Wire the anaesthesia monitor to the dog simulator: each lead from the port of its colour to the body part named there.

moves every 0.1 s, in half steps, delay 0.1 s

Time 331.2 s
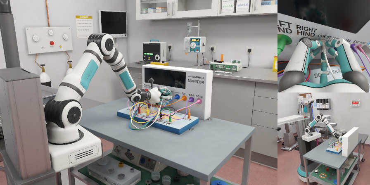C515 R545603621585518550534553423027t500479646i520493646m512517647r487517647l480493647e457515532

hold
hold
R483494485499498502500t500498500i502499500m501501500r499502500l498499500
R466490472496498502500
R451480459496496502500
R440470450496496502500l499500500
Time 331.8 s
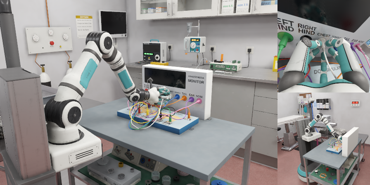C515 R542602618584519550534553422029t500478646i521493646m513518647r487518647l479493646e455512530

R431456442
R428446437498504499500t500498500i502500500m501502500r499501500l498500500
R432436432498512496500t500495500i505499500m503505500r497504500l495498500
R438432432498520493500t500491500i508498500m505507500r495507500l492497500
R443430428499528492500t500490500i510497500m507509500r494509500l490497500
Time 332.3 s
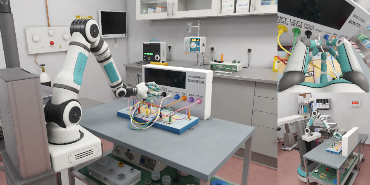C515 R524590602585520548533550420033t500475646i524492646m514520646r486520647l477493646e442498514

R450430427498536493500t500489500i511496500m507510500r493509500l489496500
R459438432497536497500t500489500i511496500m507510500r493510500l488496500
R469448441497532500500t500489500i512496500m507510500r493510500l488496500
R480460453500524500500t500488500i512496500m507510500r493510500l488496500
R487472467500516500500t500488500i512496500m507510500r493510500l489496500
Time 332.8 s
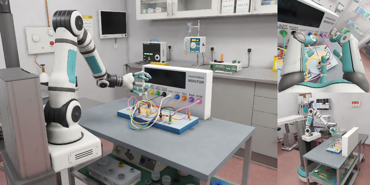C515 R511572582596517520510548413069t500457647i540487646m525534647r475535647l460487646e430491498

R495484482t500488500i511496500m507510500r493510500l489497500
Rt500489500i511496500m507510500r493510500l489497500
Ri508497500l491497500
hold
Rm502502500
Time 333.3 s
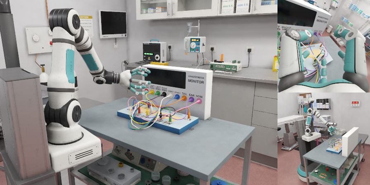C515 R510570579597517515505548412101t500441647i555482647m534548647r466548647l445482647e429491496

R500498497t500499500l499500500
hold
hold
hold
R500498497502500501500
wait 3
